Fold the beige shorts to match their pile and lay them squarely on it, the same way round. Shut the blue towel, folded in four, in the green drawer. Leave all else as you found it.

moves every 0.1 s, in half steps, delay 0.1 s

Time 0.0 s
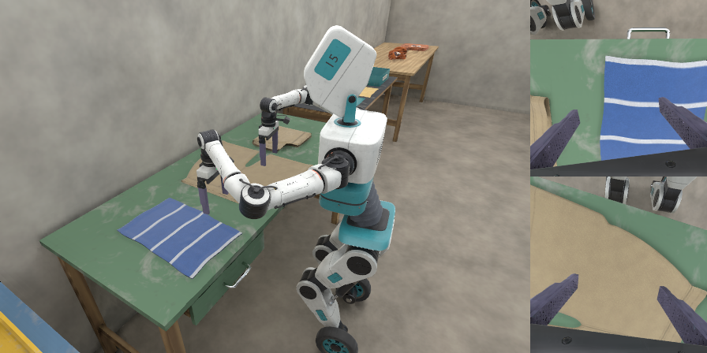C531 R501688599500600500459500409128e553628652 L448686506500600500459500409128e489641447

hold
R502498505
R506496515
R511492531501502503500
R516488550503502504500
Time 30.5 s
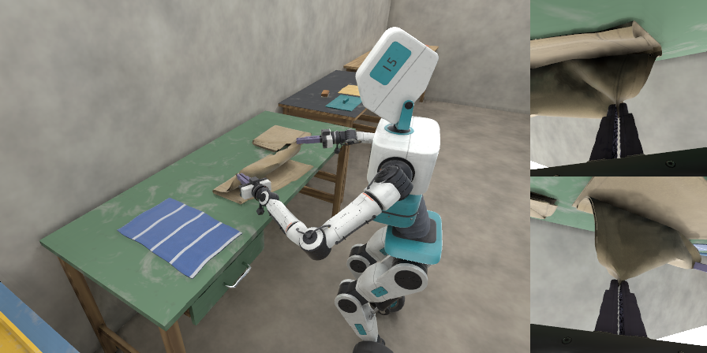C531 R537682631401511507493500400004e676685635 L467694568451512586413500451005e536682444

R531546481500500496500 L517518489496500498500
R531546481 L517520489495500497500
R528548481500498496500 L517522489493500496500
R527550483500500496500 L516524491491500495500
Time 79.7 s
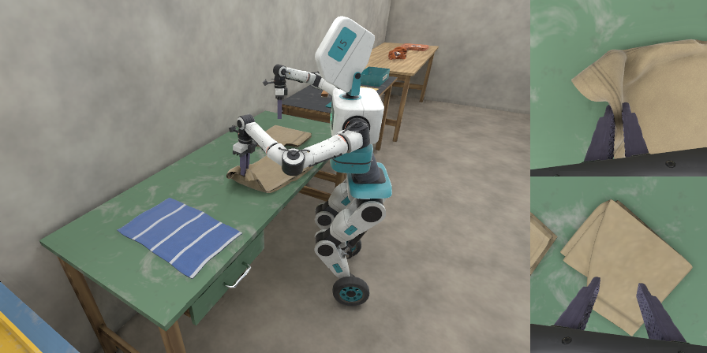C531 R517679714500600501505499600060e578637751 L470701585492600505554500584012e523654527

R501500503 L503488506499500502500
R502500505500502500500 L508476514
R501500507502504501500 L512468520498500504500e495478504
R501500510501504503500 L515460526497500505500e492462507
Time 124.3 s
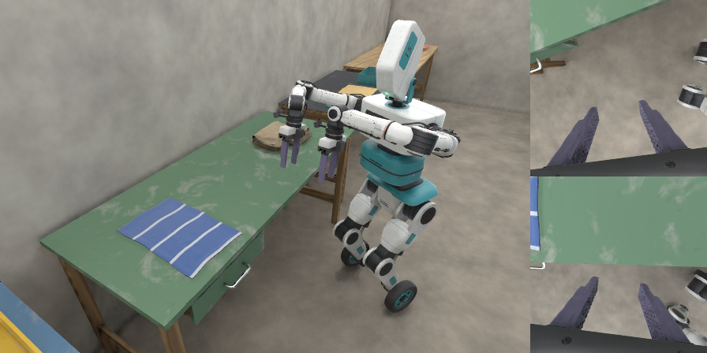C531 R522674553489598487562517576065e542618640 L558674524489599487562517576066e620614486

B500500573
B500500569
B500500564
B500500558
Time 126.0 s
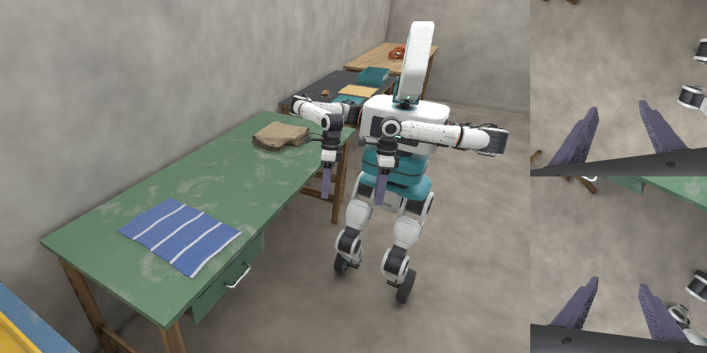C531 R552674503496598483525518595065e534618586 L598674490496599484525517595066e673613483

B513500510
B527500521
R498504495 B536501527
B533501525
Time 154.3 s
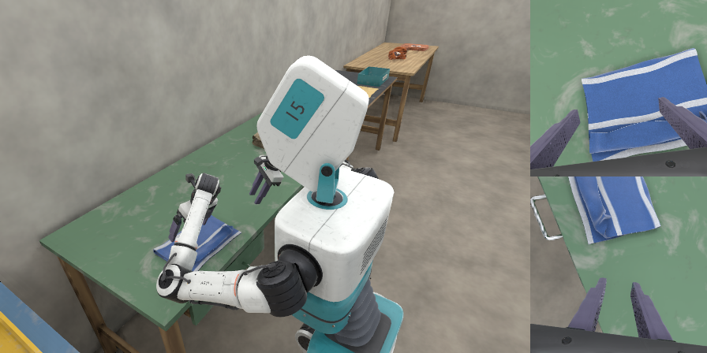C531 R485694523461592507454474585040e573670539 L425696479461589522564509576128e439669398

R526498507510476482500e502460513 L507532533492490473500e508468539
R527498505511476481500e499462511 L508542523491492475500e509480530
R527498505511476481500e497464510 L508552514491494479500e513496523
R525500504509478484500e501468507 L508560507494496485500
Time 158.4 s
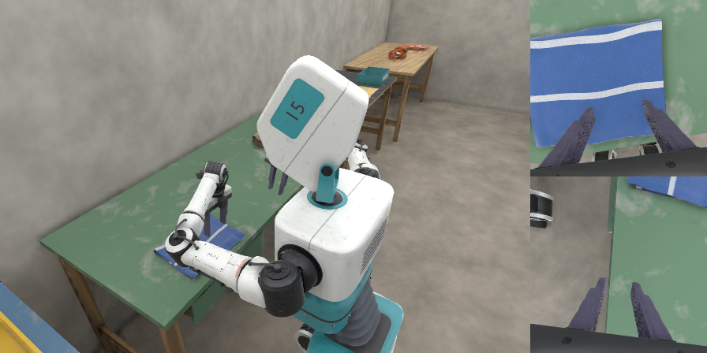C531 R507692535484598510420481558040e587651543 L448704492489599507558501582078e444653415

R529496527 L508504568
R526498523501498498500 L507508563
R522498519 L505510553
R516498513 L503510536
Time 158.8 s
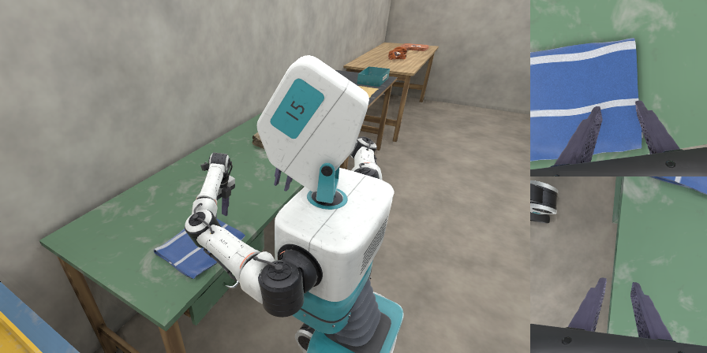C531 R513691541484598509419482556040e594649542 L450704506489599507557501582055e455649427

R509498509 L502506522
R504500505 L501502510
R502500501
hold
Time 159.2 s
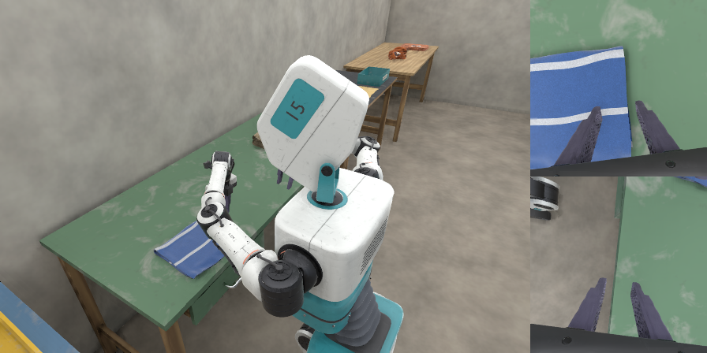C531 R516691543485598510419482556040e597648541 L450706512489599507558501582055e461647432

hold
L500506500499500502500
L498514499500500504500
L497526496499500506500
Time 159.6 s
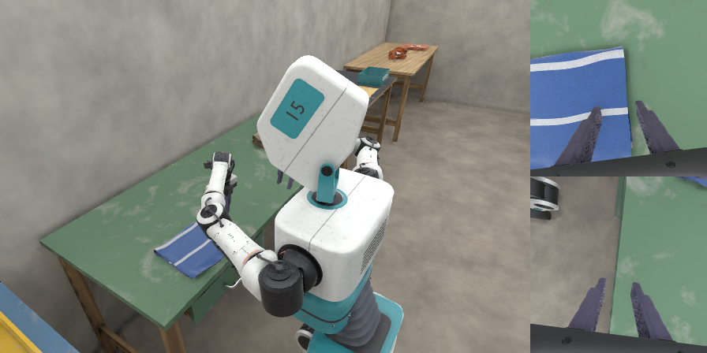C531 R516691543485598510419482556040e597648541 L450706512488599507558501582055e461647432

L497536494499500511500
L497542494499500511500
L497538494499500511500
L498528495498500508500
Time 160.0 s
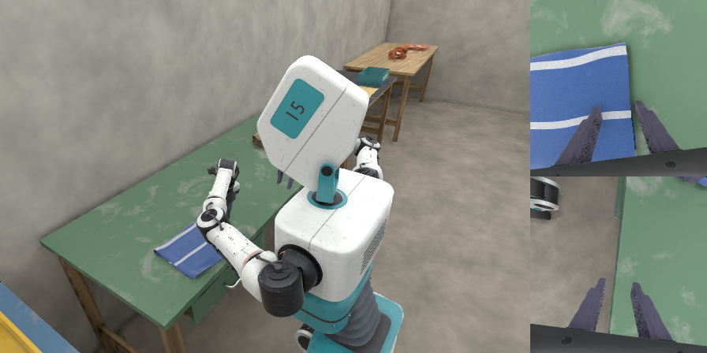C531 R516691543485598510419482556040e597648541 L450713511481598506557506582055e460652431

L499518497500502504500
hold
L498502499
hold
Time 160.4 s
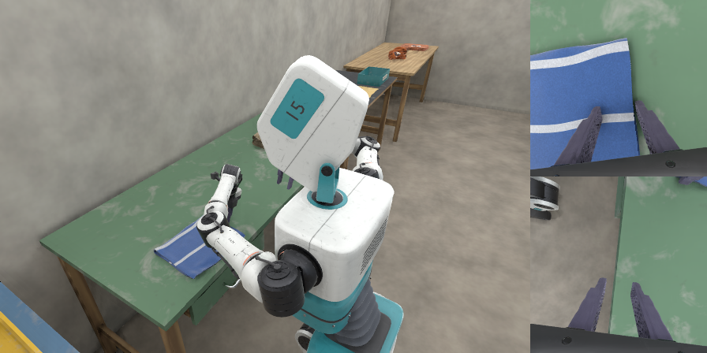C531 R516691543485598510419482556040e597648541 L449718510477597506558508581055e460654431

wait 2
L500502500
L500504500
L500504500
L500504500
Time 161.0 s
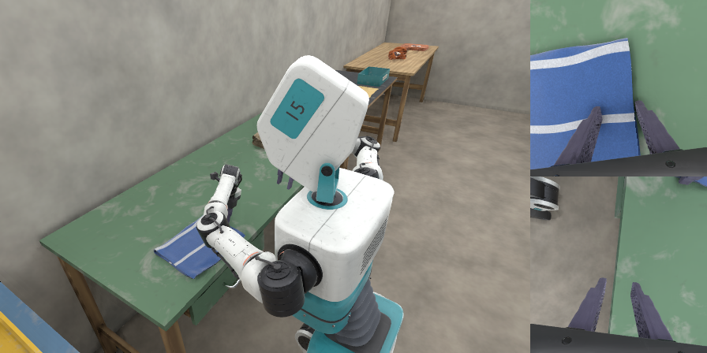C531 R516691543485598510419482556040e597648541 L449718510477597506558508581055e460654431

L500504500
L498504499
L498504499
L498504499
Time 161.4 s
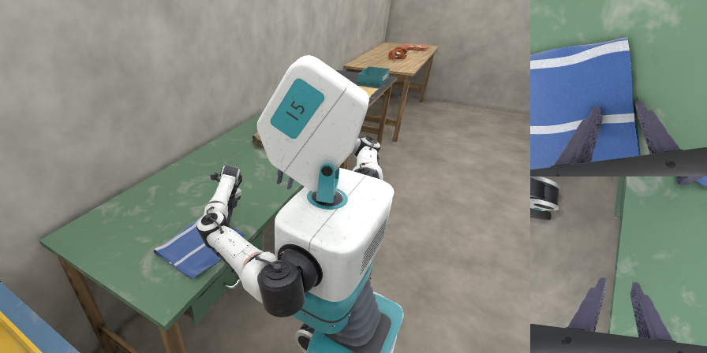C531 R516691543485598510419482556040e597648541 L449719510477597506558508581055e460654431

L499504502
L497506501
hold
hold
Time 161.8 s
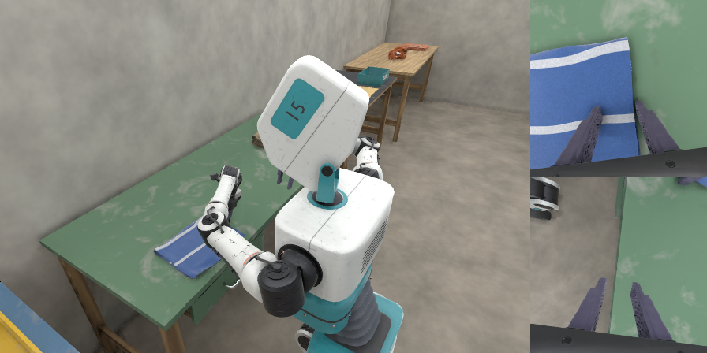C531 R516691543485598510419482556040e597648541 L449719510477597506558508581055e460654431

L498504499499498502490
L496504498499498502490
L494506494500500500490
L496506495500500500494
L494506494
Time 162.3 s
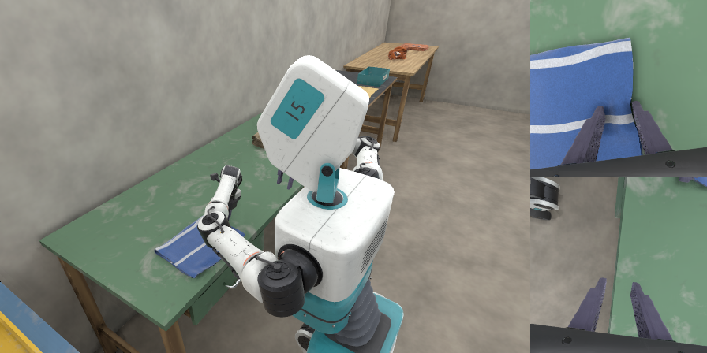C531 R516691543485598510419482556040e597648541 L449719509477597505557509582045e460654431

L494506494
L494506494
hold
hold
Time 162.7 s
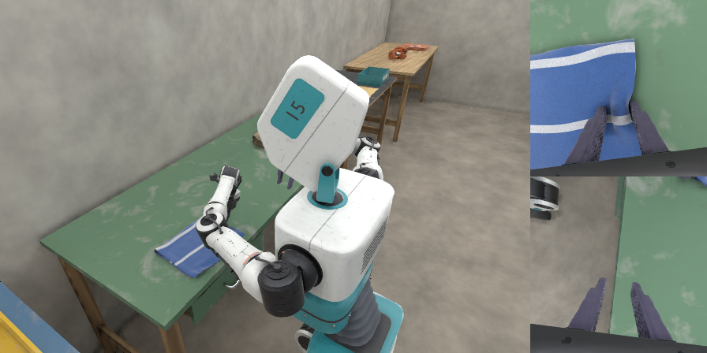C531 R516691543485598510419482556040e597648541 L448719508476597505557510582039e459654430

hold
hold
L498506499499500502490
L496506495497500501490
L497506496498500499494
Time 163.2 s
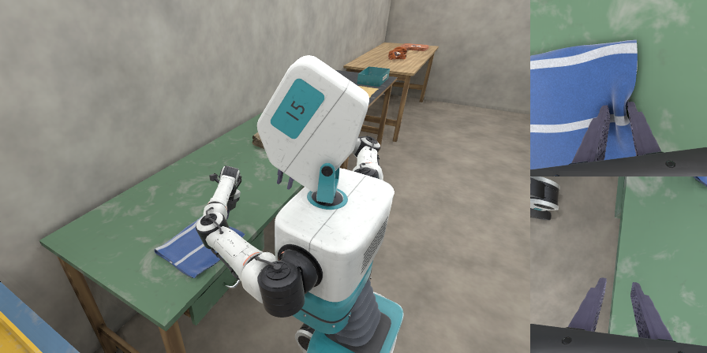C531 R516691543485598510419482556040e597648541 L448719508475597504557511582029e460654430

L497506496
L497506496499500502500
L496506495
L496506495
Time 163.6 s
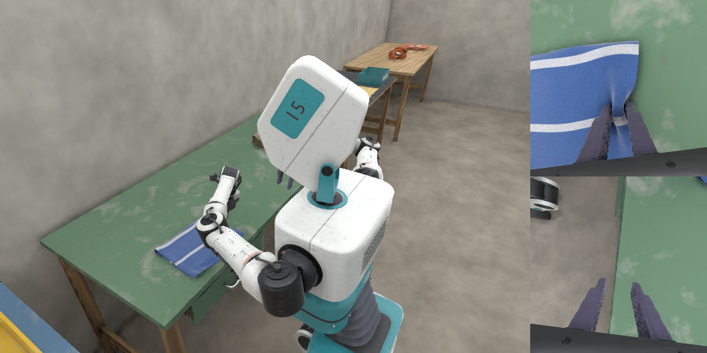C531 R516691543485598510419482556040e597648541 L447719507475597503557512581024e460654430

hold
hold
hold
L497506496497498501490
L496508495497498501490
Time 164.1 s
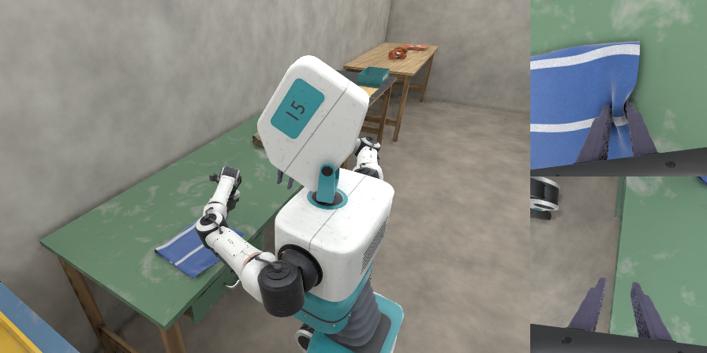C531 R516691543485598510419482556040e597648541 L447719507475597503557512581024e459654430

L496506495500500500490
L495506493500500500500
L496508495500500500492
L496508495498500499493
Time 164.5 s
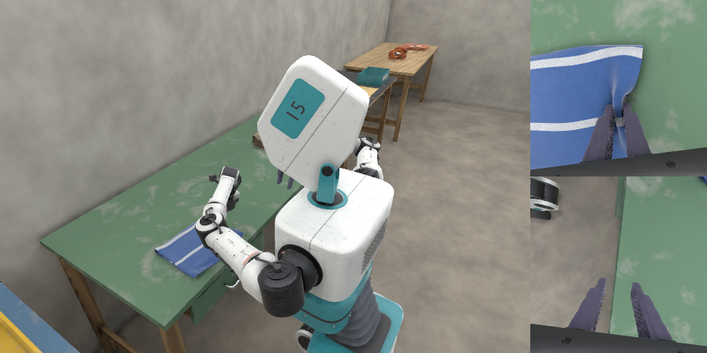C531 R516691543485598510419482556040e597648541 L446719506474597502556513582015e459654430

L496506495498500499494
L496508498500500500495
L498508499500500500495
L498508499500500500495
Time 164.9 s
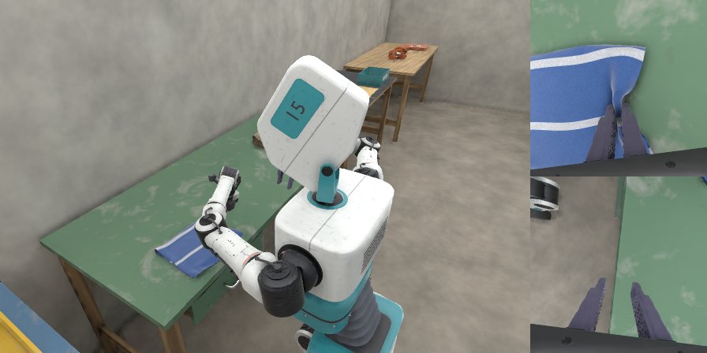C531 R516691543485598510419482556040e597648541 L446719505474596502556514582009e459654429

hold
hold
hold
L498502499504500497500
L495494497506500494500
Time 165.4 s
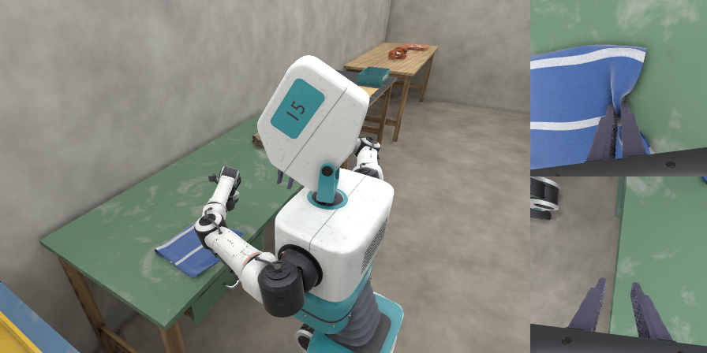C531 R516691543485598510419482556040e597648541 L446719505474596502556514582009e459654429

L492480493509502491500
L491466488515502490500
L490460485518500487500
L487460482519500485500
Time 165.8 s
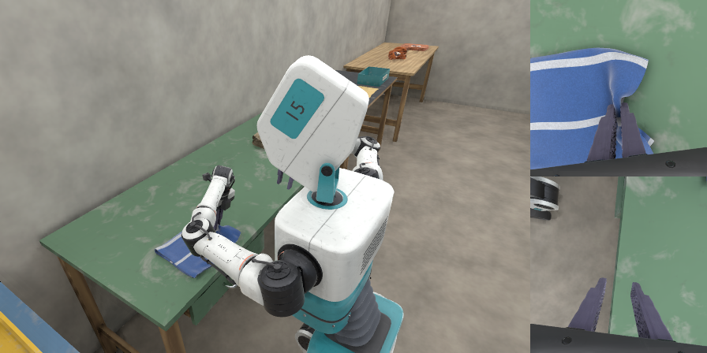C531 R516691543485598510419482556040e597648541 L444713503480597511557503582008e451654423

L487468482519502485500
L487474482519502485500
L485478481520500484500
L485478481522500485500
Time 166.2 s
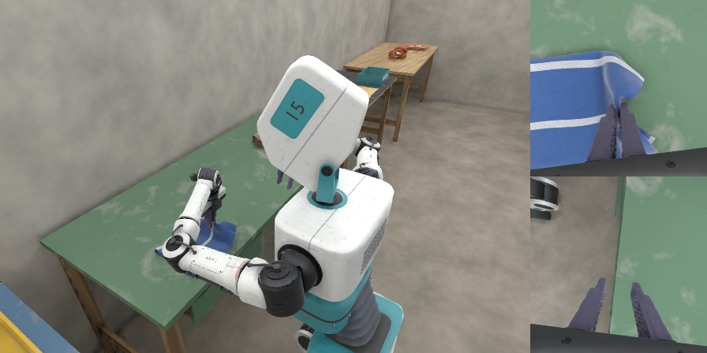C531 R516691543485598510419482556040e597648541 L441706499491596526557484581008e441656410

L486482479522500485500
L485486478520500484500
L485492478520502484500
L484494480521502486500
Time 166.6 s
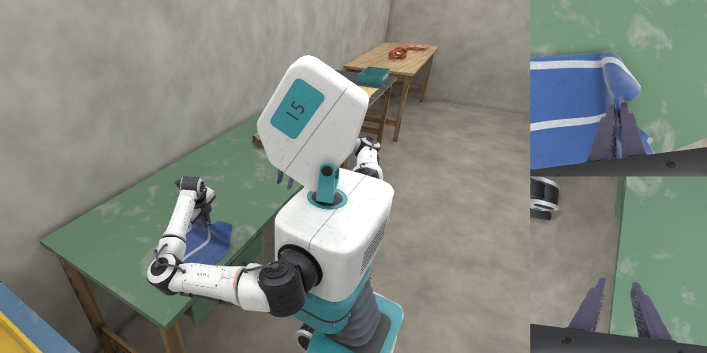C531 R516691543485598510419482556040e597648541 L438703495500592539554467577008e435660396

L485496481522500485500
L486498479520502484500
L485498478520502484500
L483498477520502484500
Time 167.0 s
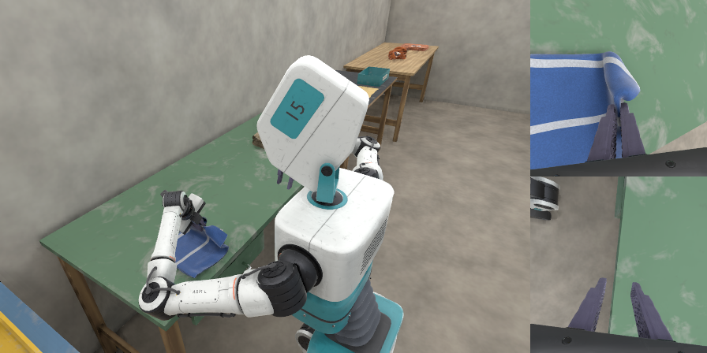C531 R516691543485598510419482556040e597648541 L434702489512583555550447569008e433666382

L484498475520502484500
L482498474520500484500
L481502472522502485500
L480506471522502485500
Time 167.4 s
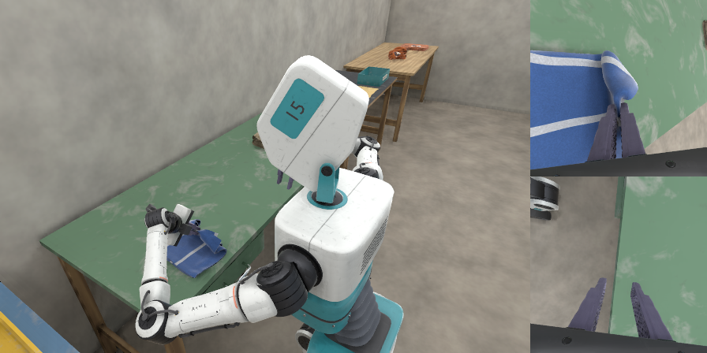C531 R516691543485598510419482556040e597648541 L430701484522571567543432559008e434672370

L478514470520502484500
L478522470519502485500
L478528470518502487500
L480526473516502488500
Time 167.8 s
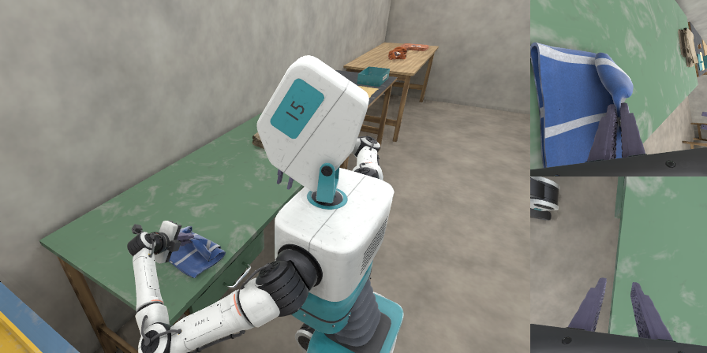C531 R516691543485598510419482556040e597648541 L426704478529559575536420548008e437678360

L485520481512502491500
L492512489507500495500
L498504495504500497500
hold
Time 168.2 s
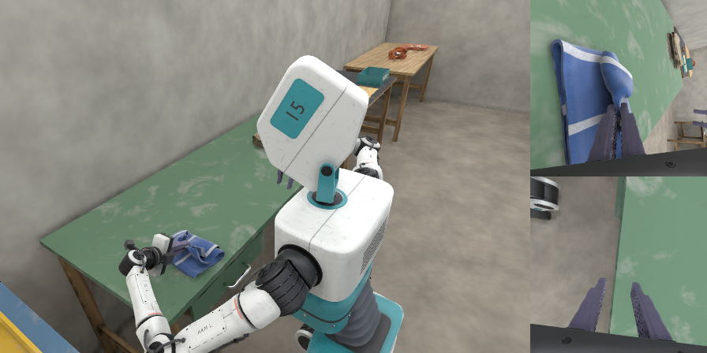C531 R516691543485598510419482556040e597648541 L423709473534550580531414540007e441683356

hold
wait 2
L497502496501500498500
L493502492501498498500
L488502484501494498500
